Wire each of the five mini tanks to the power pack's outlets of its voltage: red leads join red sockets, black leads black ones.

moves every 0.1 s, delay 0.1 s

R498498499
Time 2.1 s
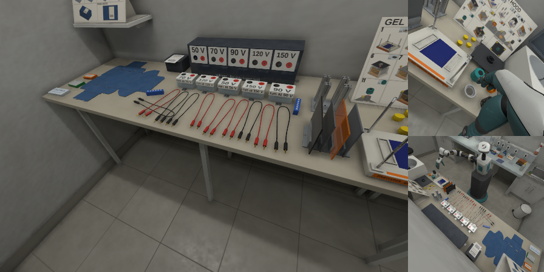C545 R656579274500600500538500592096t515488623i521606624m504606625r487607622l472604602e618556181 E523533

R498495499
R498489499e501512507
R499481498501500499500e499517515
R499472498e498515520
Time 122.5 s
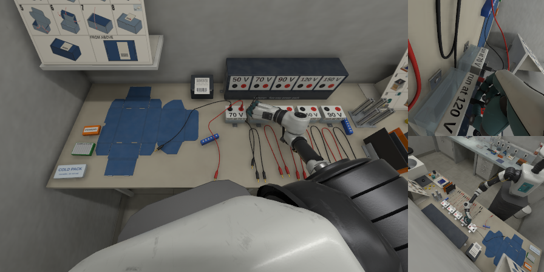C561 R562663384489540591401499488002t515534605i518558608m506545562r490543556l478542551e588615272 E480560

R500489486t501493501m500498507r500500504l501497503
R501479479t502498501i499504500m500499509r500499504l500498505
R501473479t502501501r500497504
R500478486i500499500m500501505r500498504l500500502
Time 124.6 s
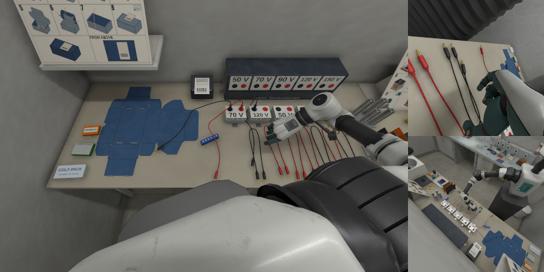C561 R577662335488598515413497451042t515507618i515586619m506543574r490540566l478539560e613585273 E480560

R540513461460521481500
R530515470467523486500
R519515479475521492500
R508511489486515496500
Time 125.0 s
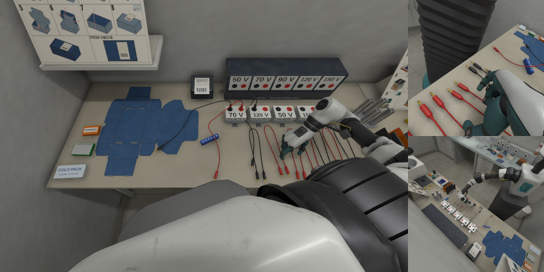C561 R594668318508592462402500479042t515507618i515586619m506543574r490540566l478539560e607594276 E480560

hold
hold
R498498500500500500500
hold
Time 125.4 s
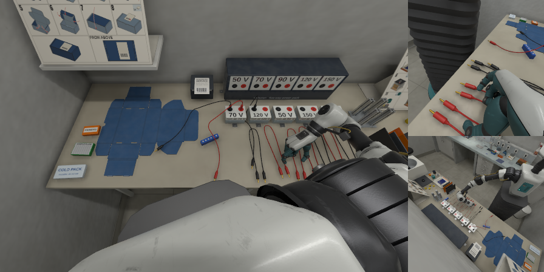C561 R595670316506588454401500488042t515507618i515586619m506543574r490540566l478539560e605595276 E480560

hold
R486500494500500502500
R473501487499500505500
R462503481499500509500
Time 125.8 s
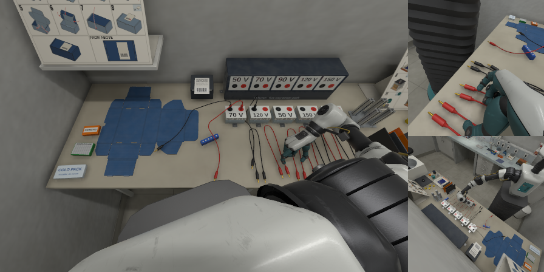C561 R593670315504588453401499488042t515507618i515586619m506543574r490540566l478539560e605596276 E480560

R461505481499499511500
R465508484499500509500
R473510488499500505500
R484509493
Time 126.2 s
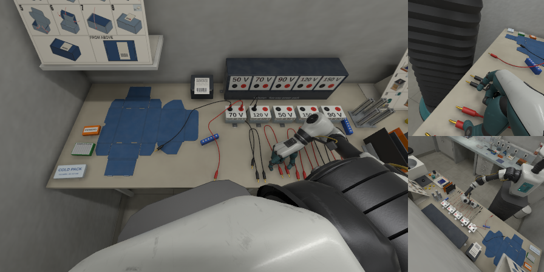C561 R579673308495588452402487488042t515507618i515586619m506543574r490540566l478539560e604600271 E480560

R491507497
R493503500
R490501500
R486500499
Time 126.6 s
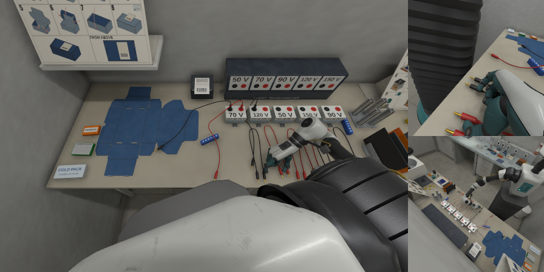C561 R575676307494587452402486488042t516507618i515586619m506543574r490540566l478539560e602603269 E480560

R487498499
R498493499t499500500
R512487501
R529486503
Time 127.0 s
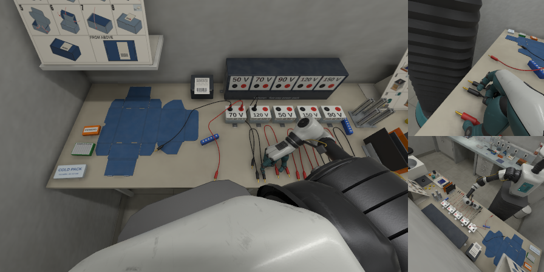C561 R573675307494587452402486488042t515507618i515586619m506543574r490540566l478539560e602603268 E480560

R539489505500500499500
R544496505500500496500
R543502505501500492500
R533508504501500490500
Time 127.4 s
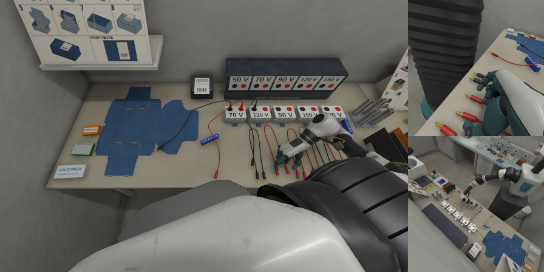C561 R587672309496588452401489488042t515507618i515586619m506543574r490540566l478539560e606598271 E480560

R521511503501500490500
R509511501501499493500
R503509500
R502504500
